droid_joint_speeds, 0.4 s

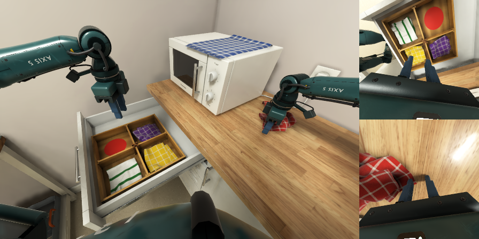R joints 104 38 -125 70 -69 70 -36, 563 -304 169, -1 1 -100, -87 49 1, 31. L joints 102 57 -90 107 -81 98 -34, 437 261 300, 1 1 -100, 100 10 1, 31. Torso joints 409. Base. Head 8 42. Camera 112 12 584, 73 10 -67, 14 -99 0

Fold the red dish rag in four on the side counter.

[-0.09, -0.09, 0.05, -0.28, 0.05, 0.06, -0.19, 0.75, 0.00, 0.00, 0.00, 0.00, 0.00, 0.00, 0.00, 0.72, 0.000, 0.000, 0.000, 0.000, 0.00, 0.00]
